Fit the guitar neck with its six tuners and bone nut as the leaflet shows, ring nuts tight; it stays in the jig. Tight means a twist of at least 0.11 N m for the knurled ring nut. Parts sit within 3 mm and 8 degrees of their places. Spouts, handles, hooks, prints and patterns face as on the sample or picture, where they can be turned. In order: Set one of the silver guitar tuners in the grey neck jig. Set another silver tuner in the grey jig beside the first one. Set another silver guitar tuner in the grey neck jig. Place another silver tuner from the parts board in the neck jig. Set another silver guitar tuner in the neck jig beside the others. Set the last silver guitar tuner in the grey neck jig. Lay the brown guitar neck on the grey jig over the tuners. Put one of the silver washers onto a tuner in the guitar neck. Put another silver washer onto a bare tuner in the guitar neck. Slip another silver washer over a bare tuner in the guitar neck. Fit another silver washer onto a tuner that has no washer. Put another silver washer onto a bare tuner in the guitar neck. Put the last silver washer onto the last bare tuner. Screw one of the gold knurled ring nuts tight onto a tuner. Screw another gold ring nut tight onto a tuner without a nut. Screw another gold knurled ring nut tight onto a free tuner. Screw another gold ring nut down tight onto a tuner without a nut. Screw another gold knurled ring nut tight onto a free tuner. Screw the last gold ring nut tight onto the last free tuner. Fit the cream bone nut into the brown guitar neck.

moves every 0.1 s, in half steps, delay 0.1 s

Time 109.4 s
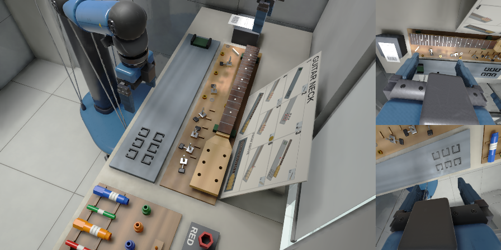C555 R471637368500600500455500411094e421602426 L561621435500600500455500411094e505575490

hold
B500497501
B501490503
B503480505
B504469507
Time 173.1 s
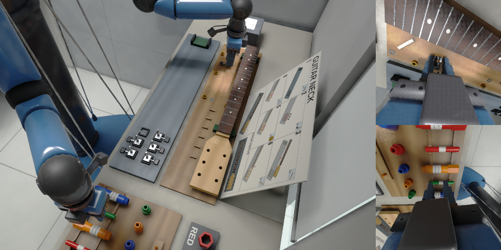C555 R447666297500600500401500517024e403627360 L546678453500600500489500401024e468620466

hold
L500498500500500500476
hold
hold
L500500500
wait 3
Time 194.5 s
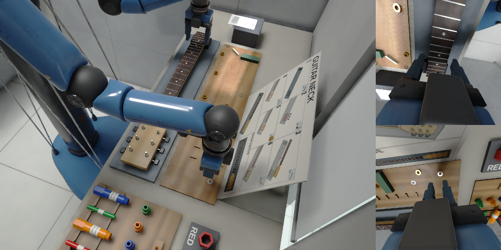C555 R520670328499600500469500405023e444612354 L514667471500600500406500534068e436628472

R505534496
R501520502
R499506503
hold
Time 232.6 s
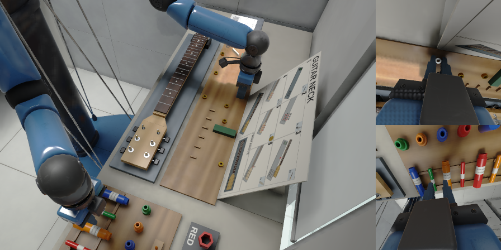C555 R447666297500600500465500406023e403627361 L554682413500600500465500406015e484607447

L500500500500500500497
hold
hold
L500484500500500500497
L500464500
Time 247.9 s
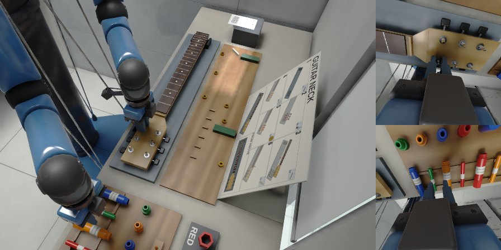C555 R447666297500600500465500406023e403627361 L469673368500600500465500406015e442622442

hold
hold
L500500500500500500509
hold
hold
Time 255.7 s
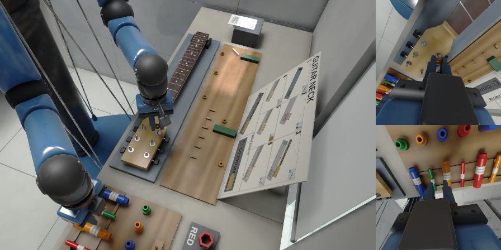C555 R447666297500600500465500406023e403627361 L481666363500600500598500519015e448619435

L500520500
L500520500
L500516500
L500512500
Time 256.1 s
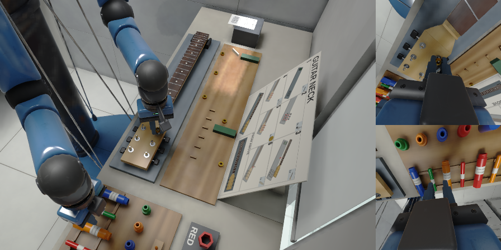C555 R447666297500600500465500406023e403627361 L481670363500600500598500519015e448619436

L500512500
L500510500
hold
hold
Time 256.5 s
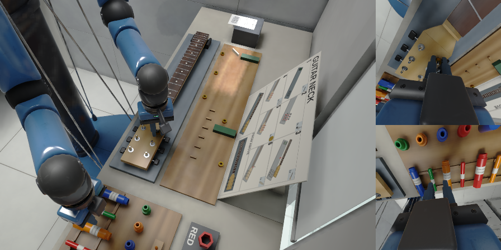C555 R447666297500600500465500406023e403627361 L481672363500600500598500519015e448619436

L500500500500548500500
L500500500500598500500
L500500500500614500500
L500500500500616500500
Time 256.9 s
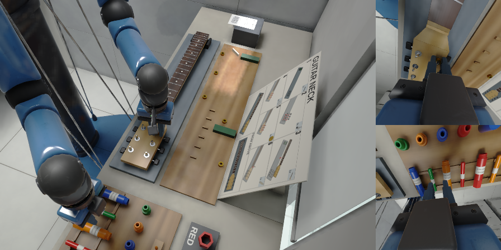C555 R447666297500600500465500406023e403627361 L481673363500600500596500472015e448619436

L500500500500618500500
L500500500500618500500
L500500500500616500500
L500500500500616500500
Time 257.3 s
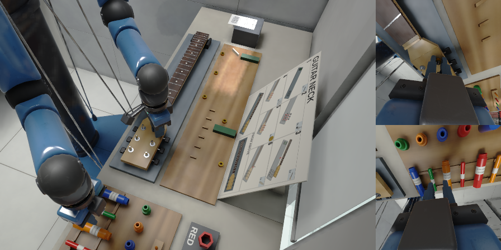C555 R447666297500600500465500406023e403627361 L481673363500600500538500408015e448619436

L500500500500618500500
L499500498500618500500
L499500498500618500500
L500500500498616501500
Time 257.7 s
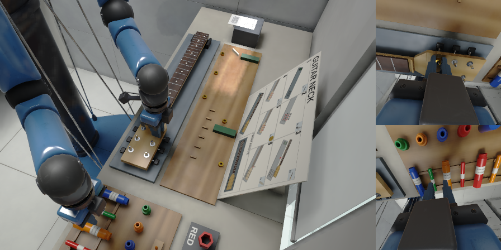C555 R447666297500600500465500406023e403627361 L481673363500600501451500413015e448619435

L500500500498616501500
L499500498500618500500
L499500498499618498500
L500500500500616500500
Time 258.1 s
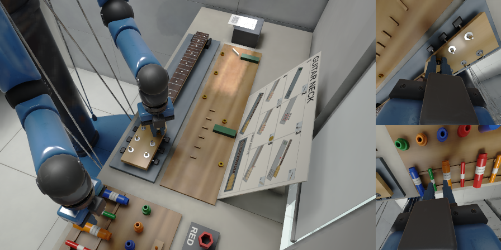C555 R447666297500600500465500406023e403627361 L481673363500600501401500483015e448619435

L500500500500616500500
L500500500500616500500
L499500498500618500500
L499500498500618500500
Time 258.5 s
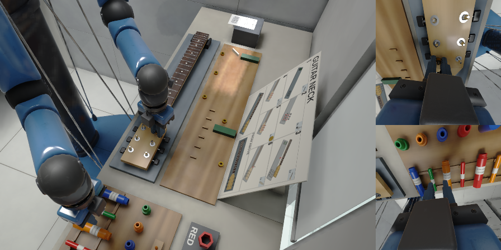C555 R447666297500600500465500406023e403627361 L481673363500600501433500574015e448619435

L500500500498618501500
L500500500498618501500
L499500498500616500500
L499500498500616500500
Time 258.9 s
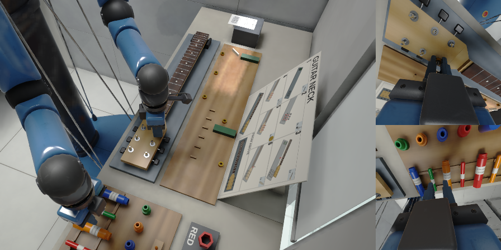C555 R447666297500600500465500406023e403627361 L481673363500600500506500600015e448619436

L500500500500616500500
L500500500500608500500
L500500500500568500500
L500500500500524500500
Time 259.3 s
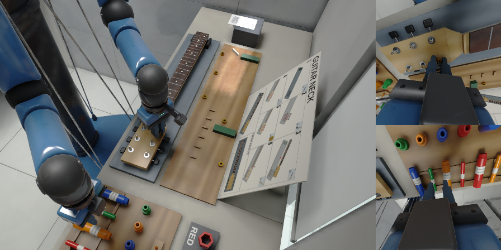C555 R447666297500600500465500406023e403627361 L481673363500600500576500564015e448619436

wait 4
L500502500
hold
hold
L500502500500500500510
L500502500500500500505
hold
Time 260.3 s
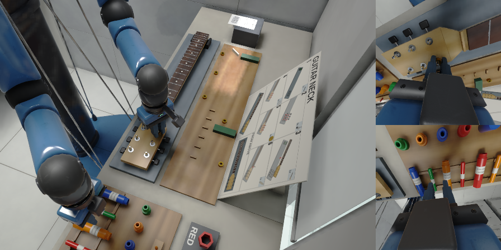C555 R447666297500600500465500406023e403627361 L481673363500600500579500561015e448619436

hold
hold
hold
L498498501500474500500
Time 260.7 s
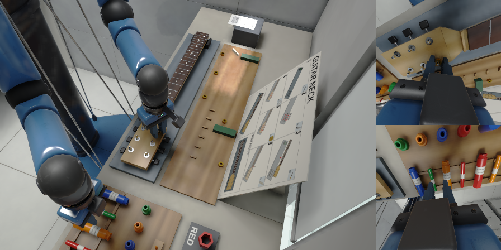C555 R447666297500600500465500406023e403627361 L481673363500600500579500561020e448619436

L498498501500426500500
L500498500500394500500
L500498500500384500500
L500500500500382500500
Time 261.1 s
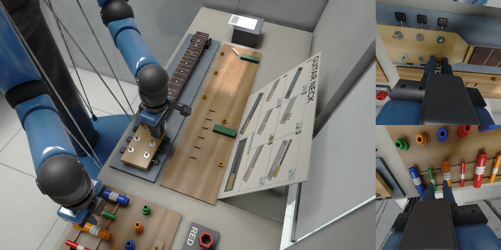C555 R447666297500600500465500406023e403627361 L481673363500600500532500595020e448619436

L500500500500382500500
L500500500500384500500
L500498500500384500500
L500500500500382500500
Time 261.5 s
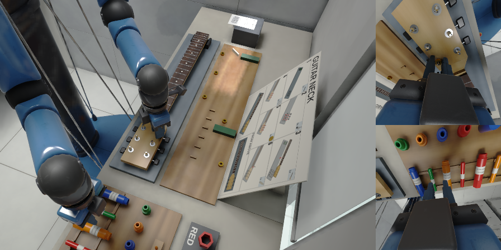C555 R447666297500600500465500406023e403627361 L481673363500600500446500584020e448619436

L500500500500382500500
L498500501500384500500
L498500501500384500500
L500500500500384500500
